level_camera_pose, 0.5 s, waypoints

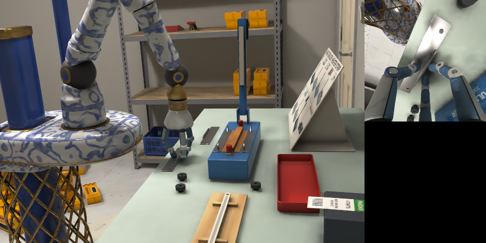R -42 478 1287, -3 100 0, 96 3 -27, 20, tips 0 -19 147, 15 9 146, -15 9 147. Base. Camera 1367, -2 28 96, 100 7 0
R490620572497600500596503473020t500500500i500500500m500500500 B500500500

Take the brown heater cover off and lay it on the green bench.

R492601571497600500596503473028t500495500i506503500m495502500
